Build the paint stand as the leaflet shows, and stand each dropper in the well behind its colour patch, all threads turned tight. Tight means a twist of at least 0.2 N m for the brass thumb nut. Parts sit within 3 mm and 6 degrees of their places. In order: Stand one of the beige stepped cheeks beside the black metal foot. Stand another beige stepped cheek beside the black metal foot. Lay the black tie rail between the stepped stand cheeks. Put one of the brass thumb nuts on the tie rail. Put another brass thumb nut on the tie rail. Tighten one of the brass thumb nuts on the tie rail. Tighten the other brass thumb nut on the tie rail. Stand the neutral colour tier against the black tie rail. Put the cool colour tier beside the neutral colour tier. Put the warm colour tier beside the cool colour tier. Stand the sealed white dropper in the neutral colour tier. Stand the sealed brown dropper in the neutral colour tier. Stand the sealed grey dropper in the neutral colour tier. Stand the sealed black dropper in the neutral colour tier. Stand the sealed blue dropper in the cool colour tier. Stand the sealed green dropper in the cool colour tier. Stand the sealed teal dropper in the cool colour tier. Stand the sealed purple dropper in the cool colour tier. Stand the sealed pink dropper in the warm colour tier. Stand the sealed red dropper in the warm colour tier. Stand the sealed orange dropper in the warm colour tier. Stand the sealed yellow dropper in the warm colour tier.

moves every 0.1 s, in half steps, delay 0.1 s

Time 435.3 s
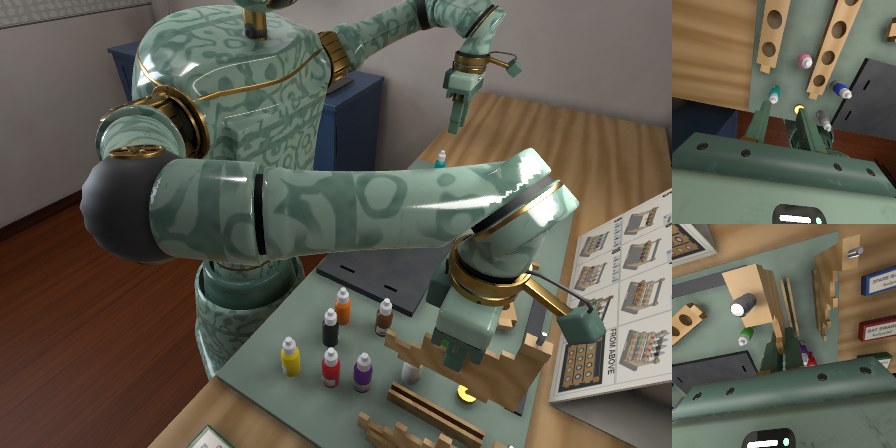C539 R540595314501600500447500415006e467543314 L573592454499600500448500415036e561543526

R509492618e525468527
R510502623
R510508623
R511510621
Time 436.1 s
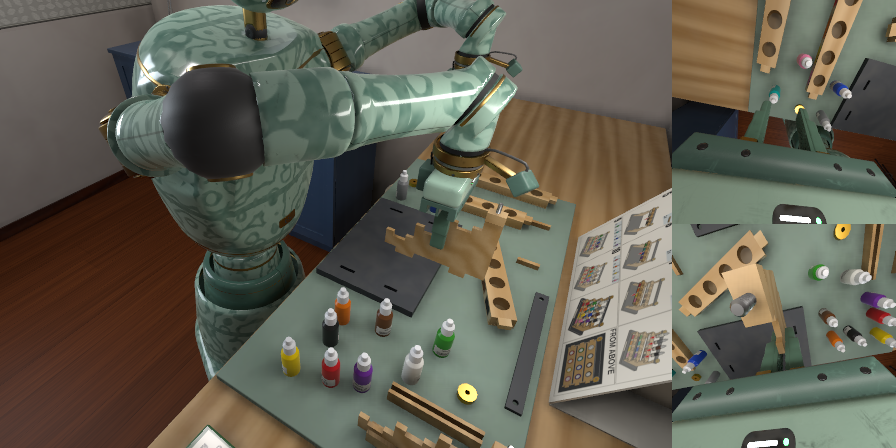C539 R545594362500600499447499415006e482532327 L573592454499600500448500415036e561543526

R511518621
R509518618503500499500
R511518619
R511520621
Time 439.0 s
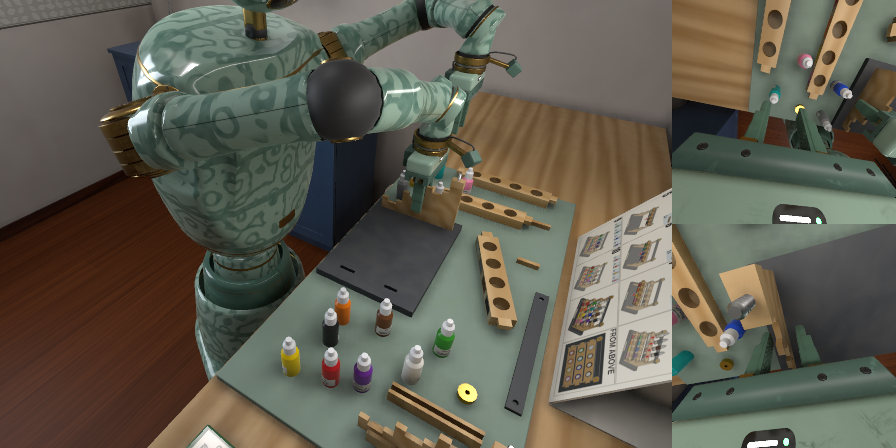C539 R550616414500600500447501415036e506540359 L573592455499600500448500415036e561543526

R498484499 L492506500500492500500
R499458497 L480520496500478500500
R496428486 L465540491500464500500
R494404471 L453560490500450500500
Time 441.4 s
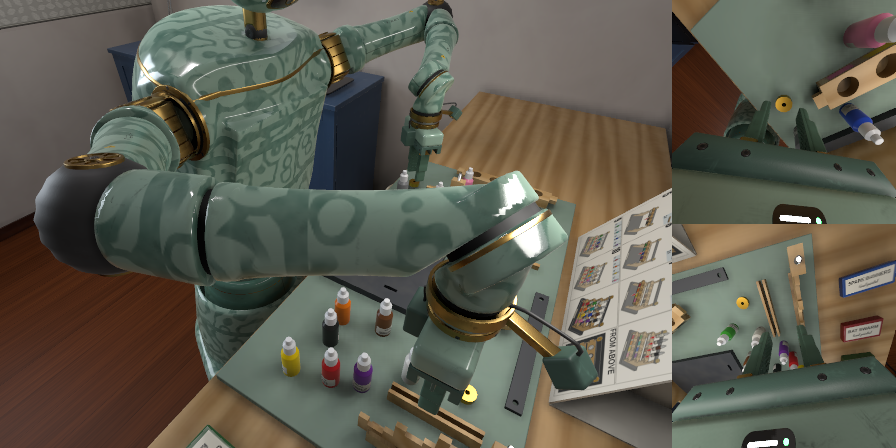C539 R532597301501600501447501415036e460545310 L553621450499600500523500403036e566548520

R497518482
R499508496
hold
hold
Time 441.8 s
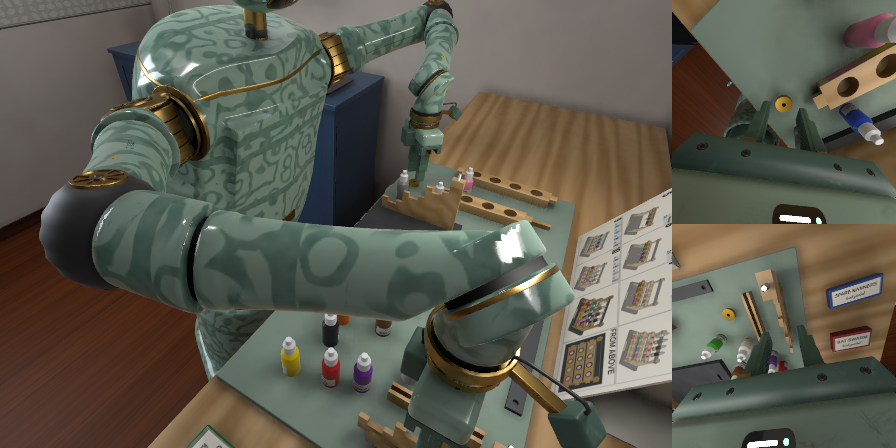C539 R531601294501600501447501415036e460548309 L553621450499600500523500403036e566548520

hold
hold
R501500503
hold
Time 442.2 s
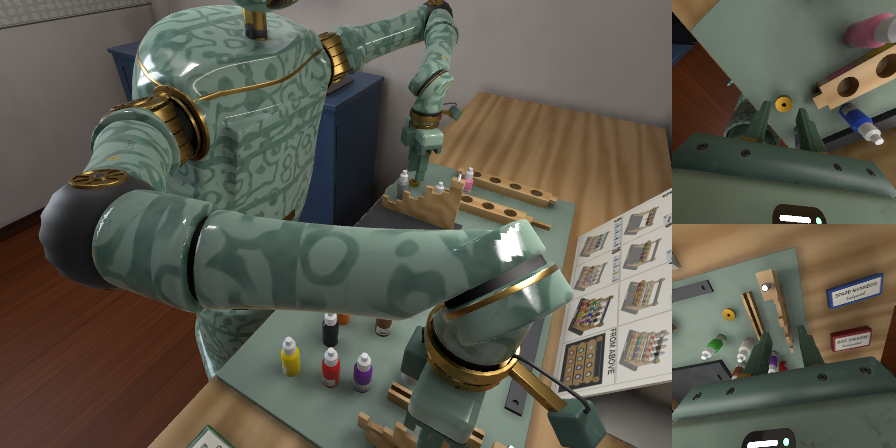C539 R531601295501600500447501415036e460548309 L553621450499600500523500403036e566548520

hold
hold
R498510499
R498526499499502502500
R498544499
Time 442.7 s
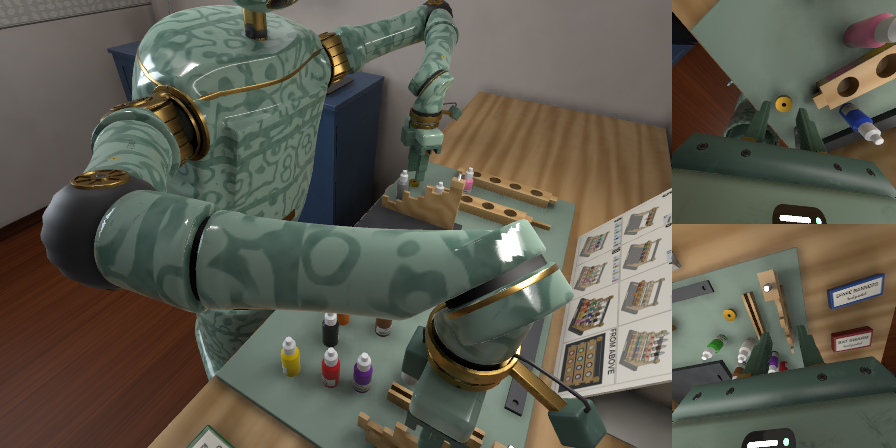C539 R532601295501600500447501415036e460548309 L553621450499600500523500403036e566548520

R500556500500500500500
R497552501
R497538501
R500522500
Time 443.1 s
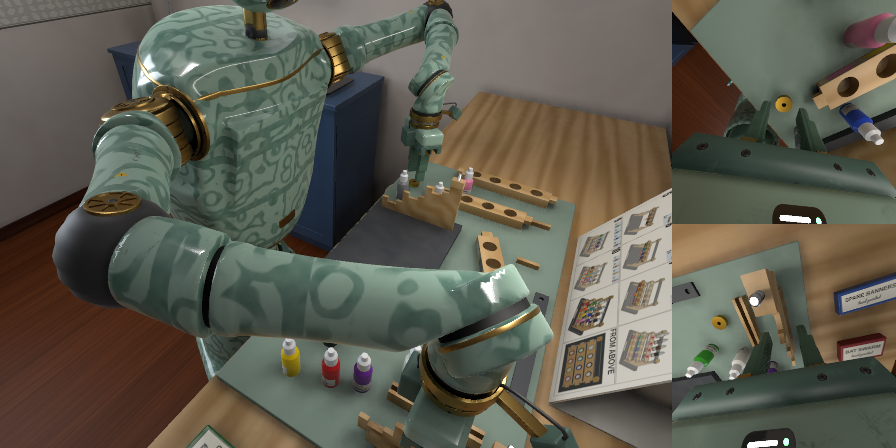C539 R532611295500600500447500415036e460553309 L553621450499600500523500403036e566548520

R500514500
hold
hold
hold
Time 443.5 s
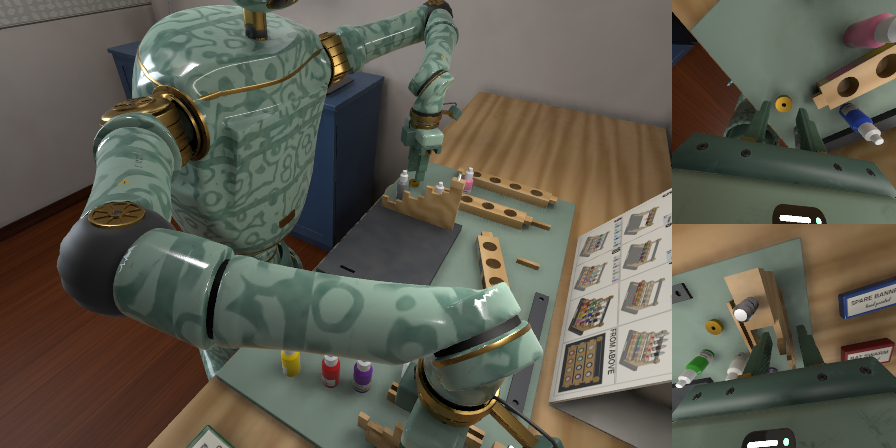C539 R532616295500600500447500415036e461555308 L553621450499600500523500403036e566548520

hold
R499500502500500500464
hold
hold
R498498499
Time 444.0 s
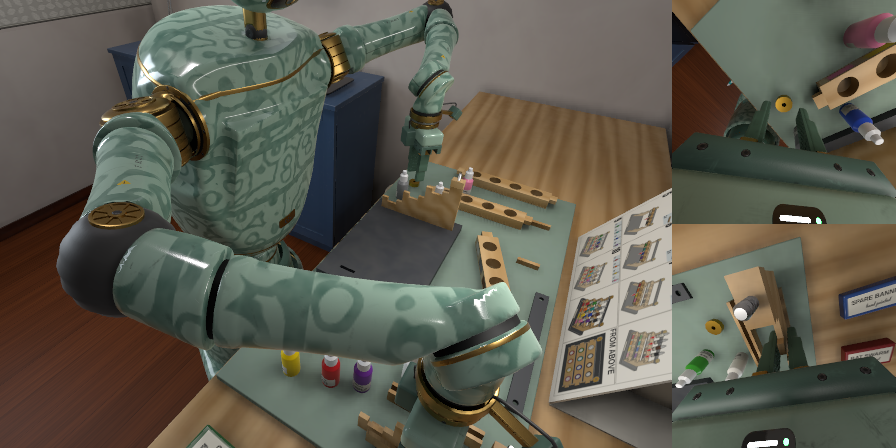C539 R532616295500600500447500415006e460555308 L553621450499600500523500403036e566548520

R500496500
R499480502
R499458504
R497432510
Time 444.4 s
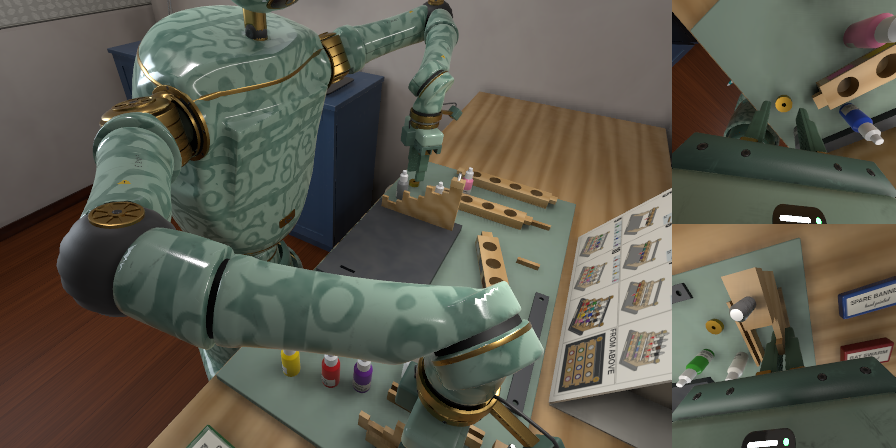C539 R532615295500600500447500415006e461554308 L553621450499600500523500403036e566548520

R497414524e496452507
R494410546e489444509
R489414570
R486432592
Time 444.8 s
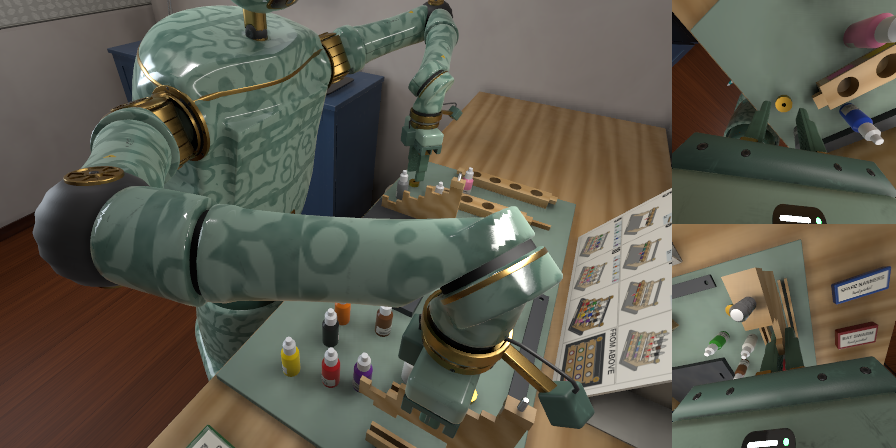C539 R531599300500600500447500415006e459546309 L553621450499600500523500403036e566548520

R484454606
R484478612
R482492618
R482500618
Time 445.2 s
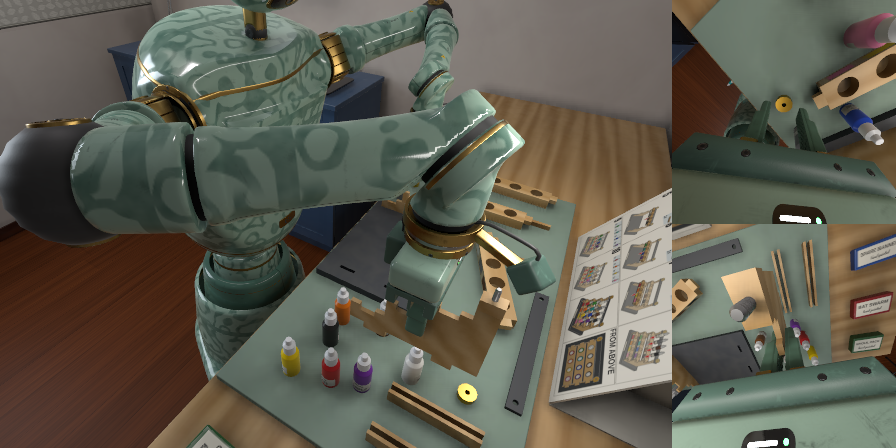C539 R528588320500600499447500415006e456537311 L553621450499600500523500403036e566548520

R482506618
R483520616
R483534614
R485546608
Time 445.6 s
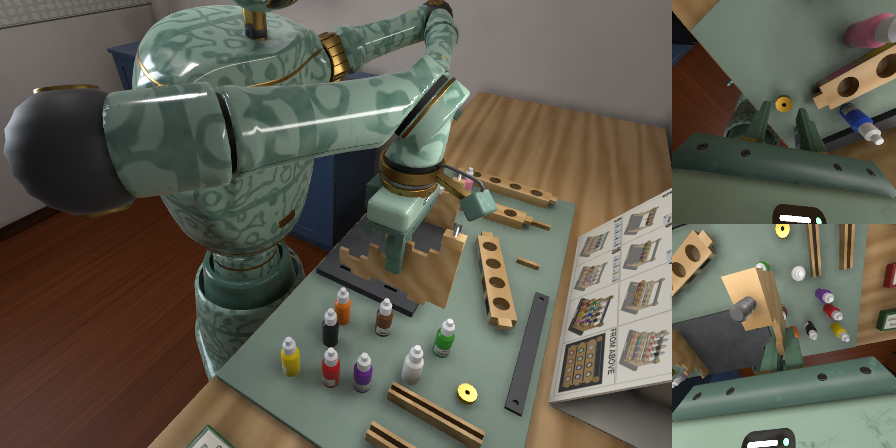C539 R526589341500600499447500415006e459533314 L553621450499600500523500403036e566548520

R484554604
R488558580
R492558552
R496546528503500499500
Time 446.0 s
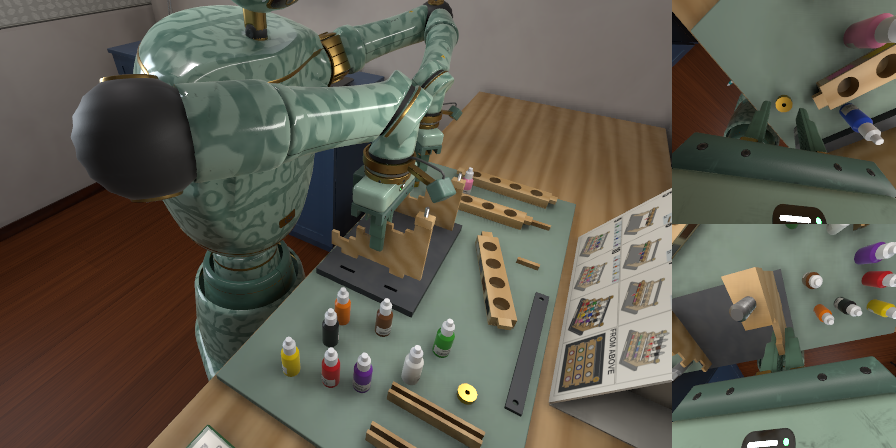C539 R523600364500600499447499415006e468533318 L553621450499600500523500403036e566548520

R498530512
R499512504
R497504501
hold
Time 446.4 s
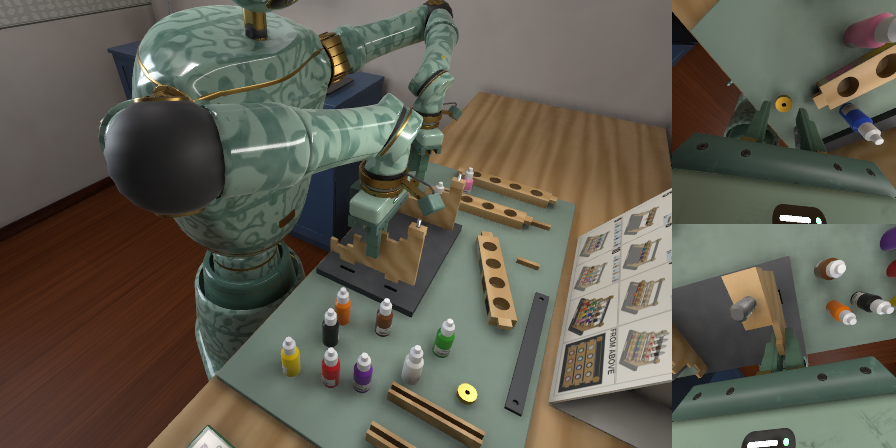C539 R522608368500600500447500415006e472536318 L553621450499600500523500403036e566548520

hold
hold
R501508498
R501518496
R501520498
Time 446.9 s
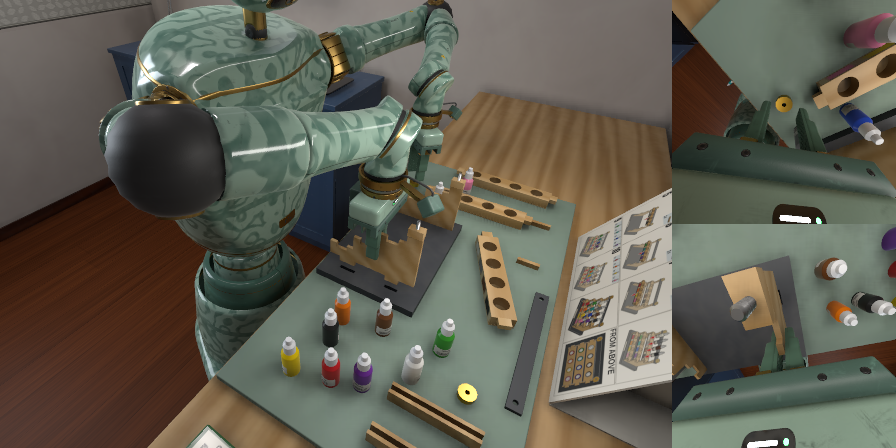C539 R522608368500600500447500415006e472537318 L553621450499600500523500403036e566548520

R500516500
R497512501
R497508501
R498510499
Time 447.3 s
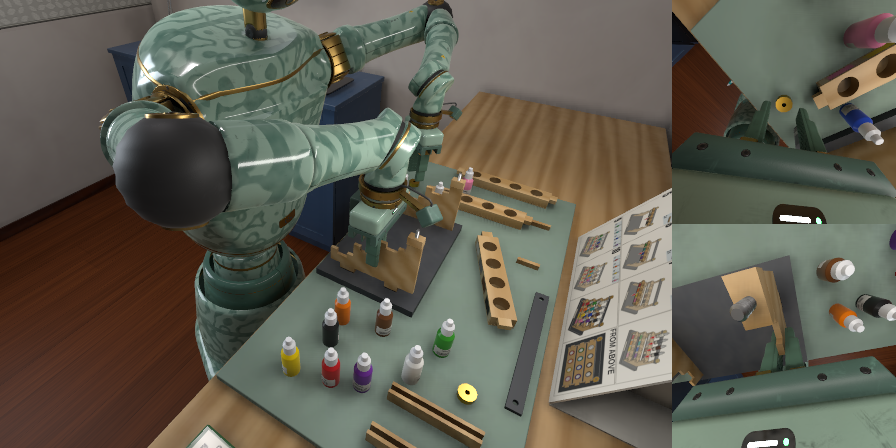C539 R522612368500600500447500415006e472539318 L553621450499600500523500403036e566548520

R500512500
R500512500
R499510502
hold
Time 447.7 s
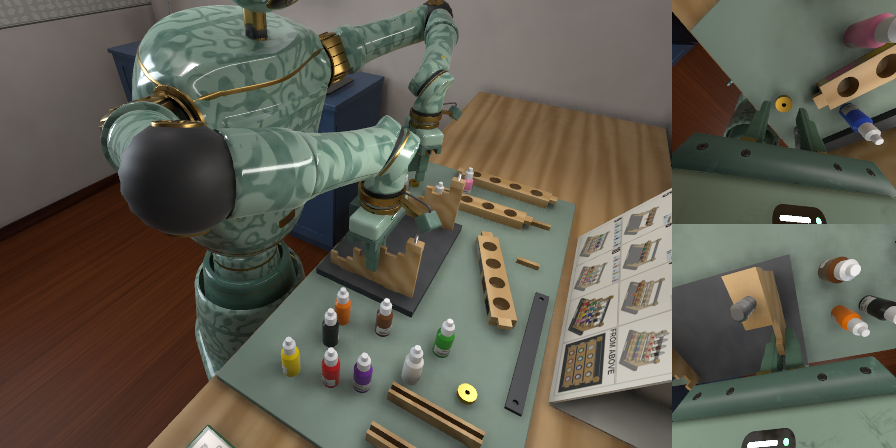C539 R522615367500600500447500415006e473541317 L553621450499600500523500403036e566548520

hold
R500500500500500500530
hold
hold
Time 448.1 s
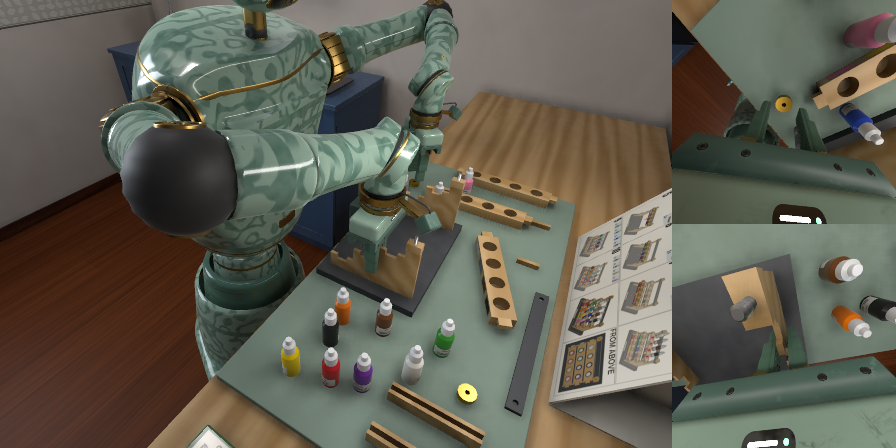C539 R522615367500600500447500415027e473541318 L553621450499600500523500403036e566548520

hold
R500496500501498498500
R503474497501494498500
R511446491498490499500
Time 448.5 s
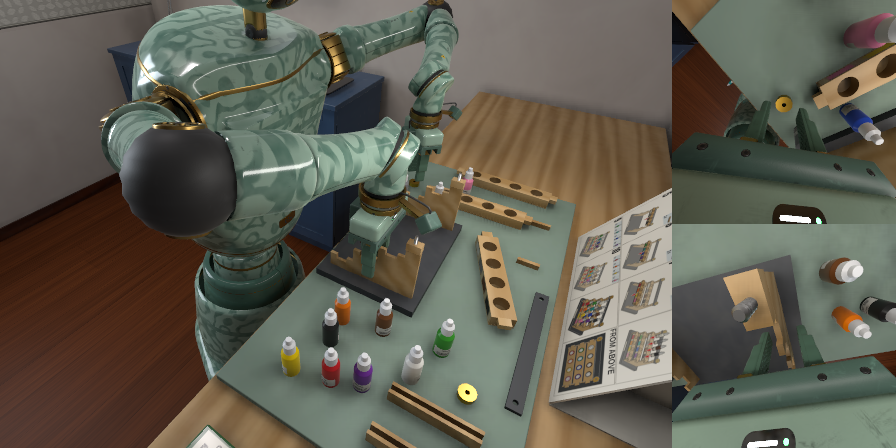C539 R523615367500600500448501415036e473541317 L553621450499600500523500403036e566548520

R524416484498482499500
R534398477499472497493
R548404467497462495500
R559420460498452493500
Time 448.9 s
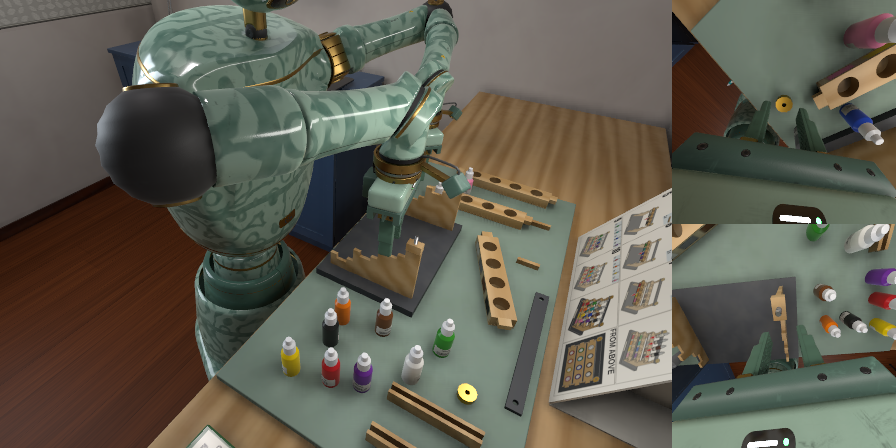C539 R528597363502600500462501408029e471534319 L553621450499600500523500403036e566548520

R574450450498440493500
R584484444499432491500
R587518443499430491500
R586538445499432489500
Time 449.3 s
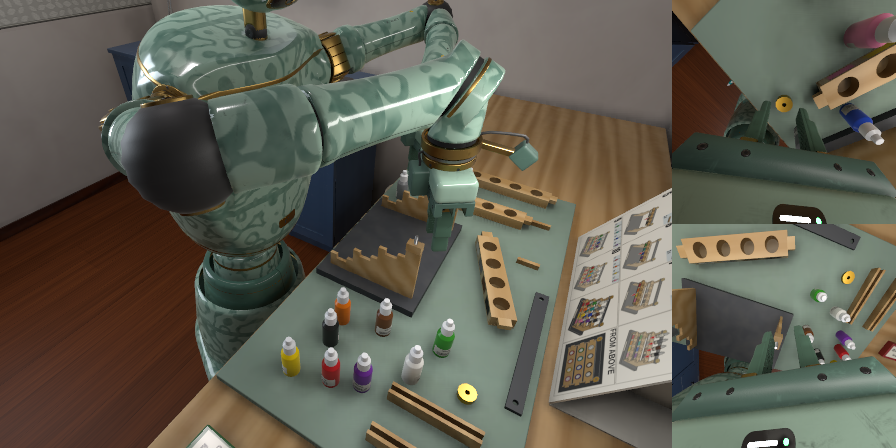C539 R544589353508600502505501400029e474537320 L553621450499600500523500403036e566548520

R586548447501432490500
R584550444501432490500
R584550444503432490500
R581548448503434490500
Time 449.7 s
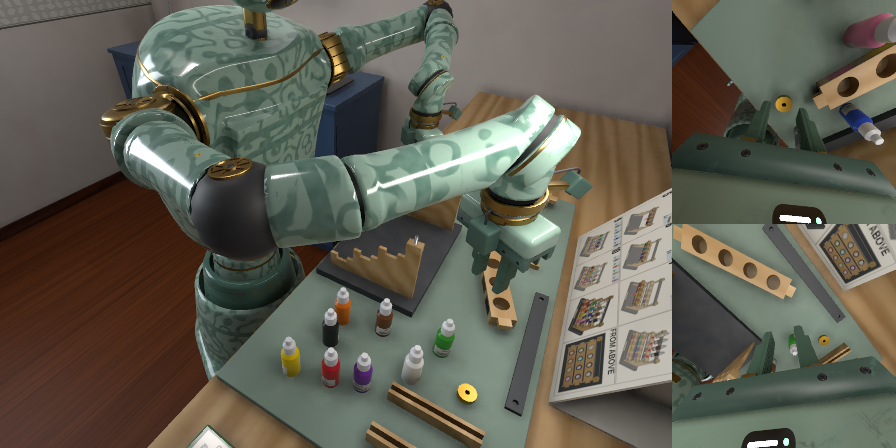C539 R561598341511599508552501414029e483552322 L553621450499600500523500403036e566548520

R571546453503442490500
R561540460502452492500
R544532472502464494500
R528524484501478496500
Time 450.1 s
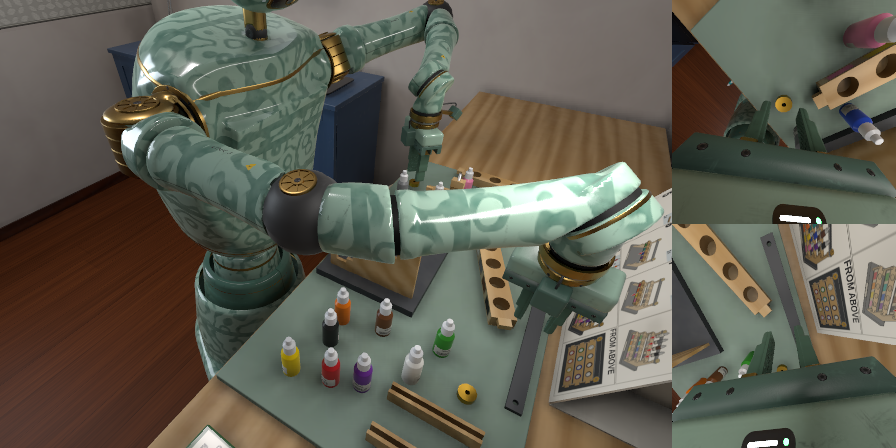C539 R575607332511598517581501441029e496561334 L553621450499600500523500403036e566548520

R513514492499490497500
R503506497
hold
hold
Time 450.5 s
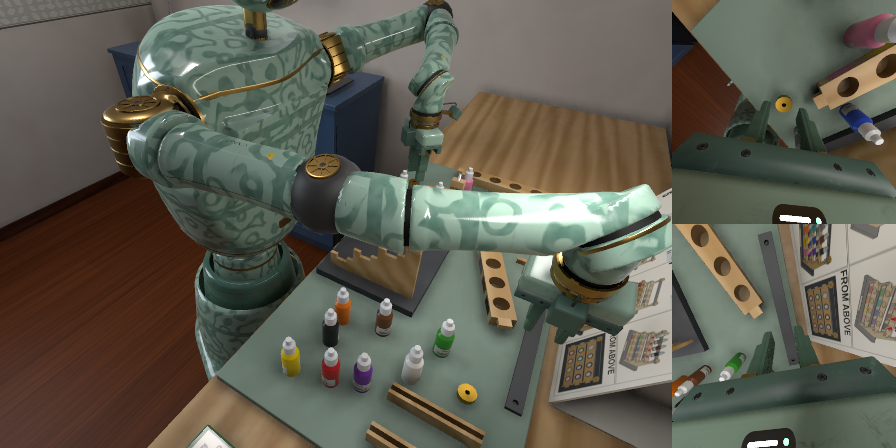C539 R577609331511598518585500447029e502561342 L553621450499600500523500403036e566548520

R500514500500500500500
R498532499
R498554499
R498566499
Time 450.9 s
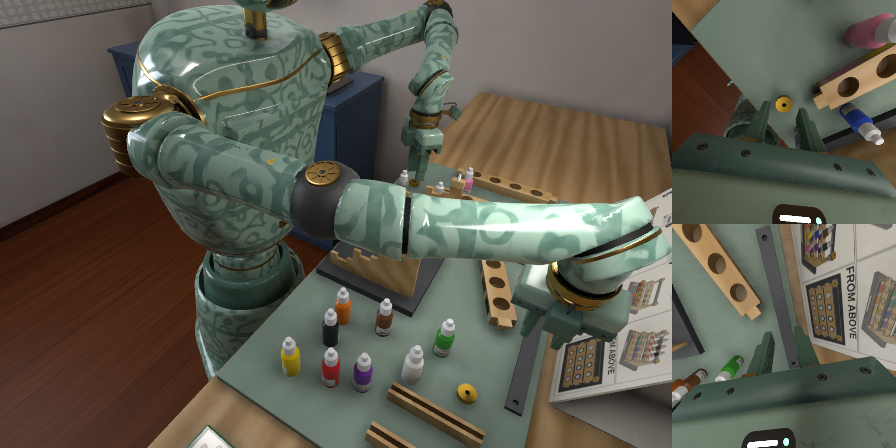C539 R577613331511598518585500447029e502563342 L553621450499600500523500403036e566548520

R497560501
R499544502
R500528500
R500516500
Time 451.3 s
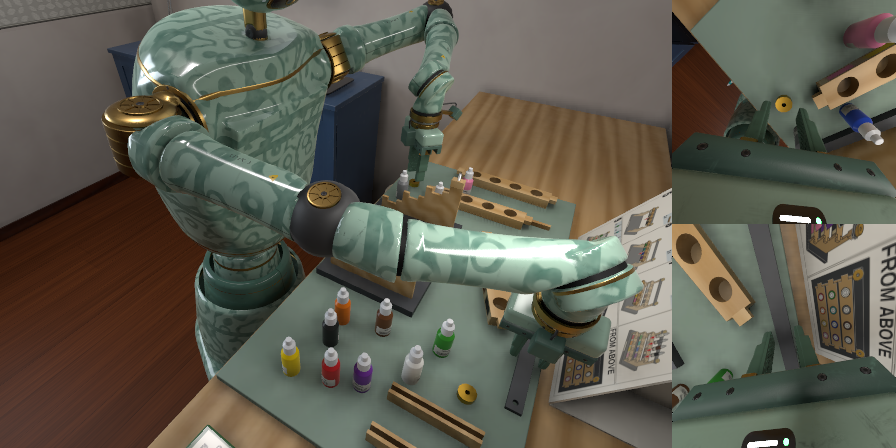C539 R577626331511598518585500447029e502569342 L553621450499600500523500403036e566548520

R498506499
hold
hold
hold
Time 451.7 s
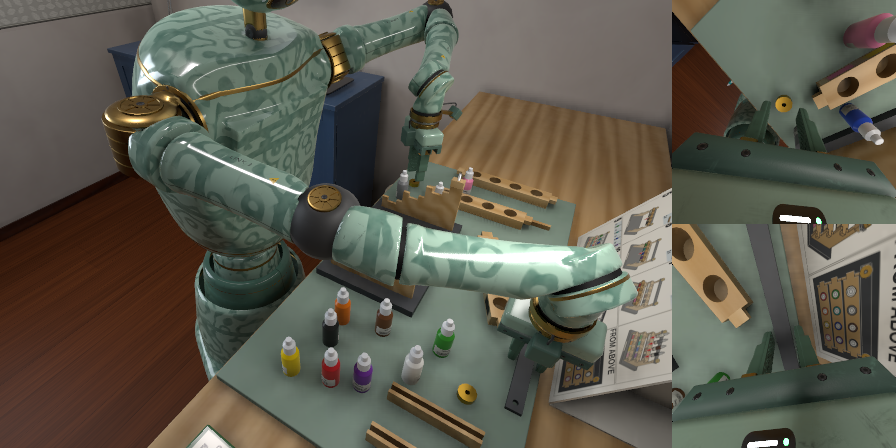C539 R577627331511598518585500447029e502571342 L553621450499600500523500403036e566548520

R500498500501500498471
hold
R500500500500500500500
hold
R499496502
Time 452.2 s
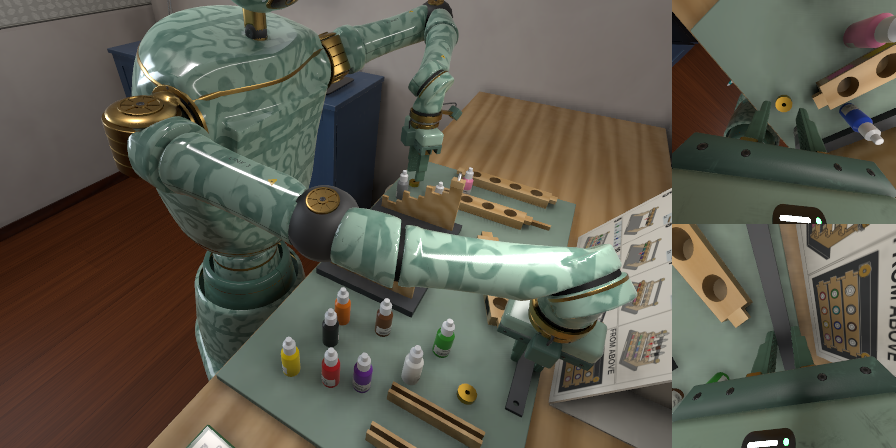C539 R577627330511598518585500447021e502571342 L553621450499600500523500403036e566548520

R497480503
R493462508
R482444526e469478451
R468434542
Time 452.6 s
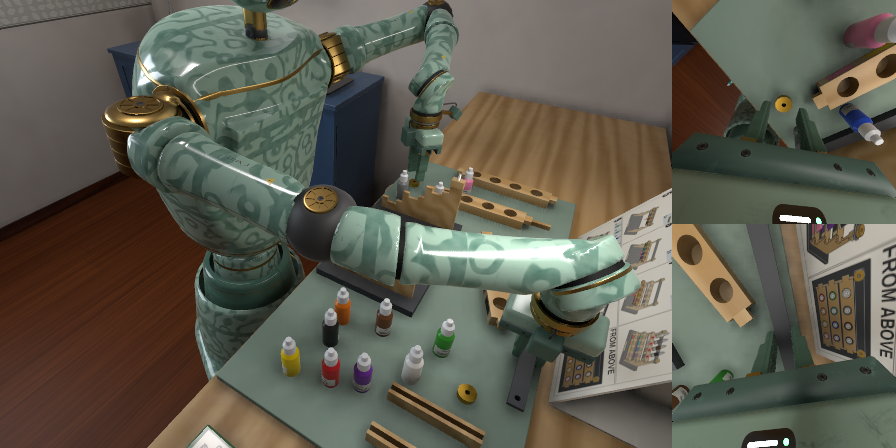C539 R577623331511598518585500447021e500570339 L553621450499600500523500403036e566548520

R454434559
R446434571
R442436578
R442436578
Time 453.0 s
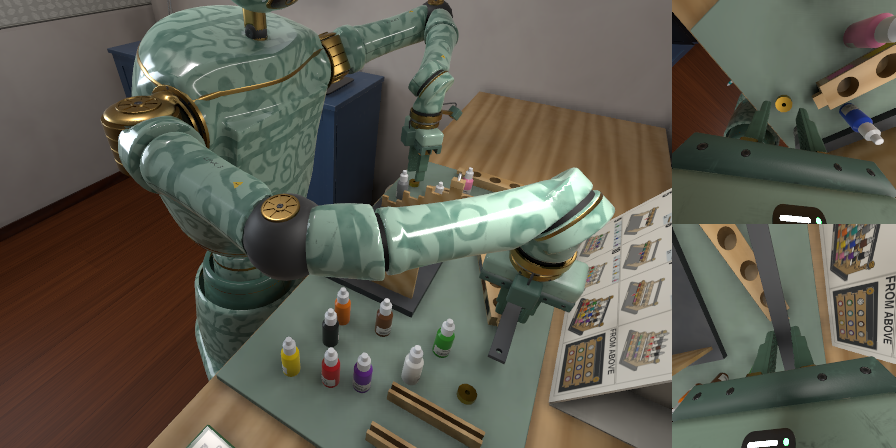C539 R569610342512598517585499447021e491564327 L553621450499600500523500403036e566548520

R444436579
R444436579
R445436577
R445438577
